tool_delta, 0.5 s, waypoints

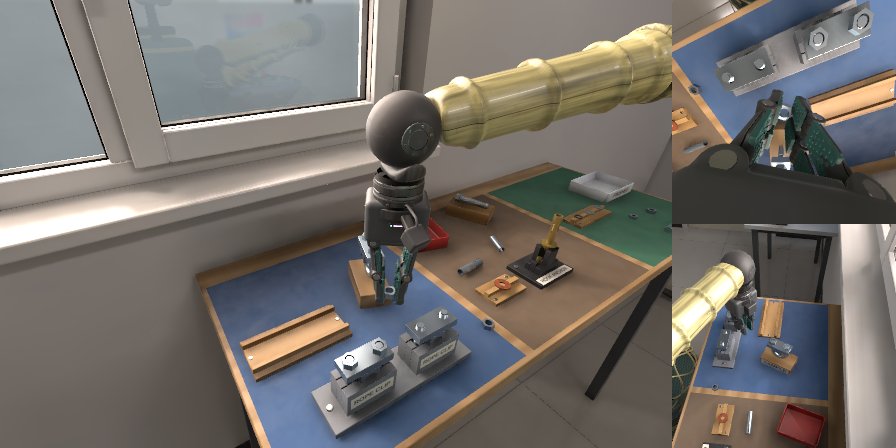R 78 344 402, 0 100 -1, -99 0 12, 15. Camera 465, 0 51 86, 100 1 0

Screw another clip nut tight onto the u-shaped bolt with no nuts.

R533459480501500373494
